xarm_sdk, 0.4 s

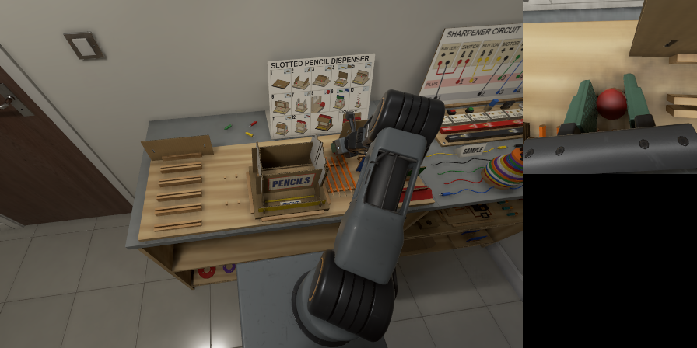R 592 -233 44, 58 9 -81, 17 -99 0, 32. Base. Head -8 55. Camera 11 156 753, 57 -8 -82, -14 -99 0
arm.set_servo_cartesian([592.2, -233.4, 43.6, 179.7, -36.0, 9.7])
arm.set_gripper_position(293)
base.move(0.0, 0.0, 0.0)
head.move(-8.1, 54.9)

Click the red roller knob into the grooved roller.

arm.set_servo_cartesian([589.3, -231.1, 60.6, 183.2, -35.2, 6.2])
arm.set_gripper_position(0)
base.move(0.2, 0.0, 0.0)
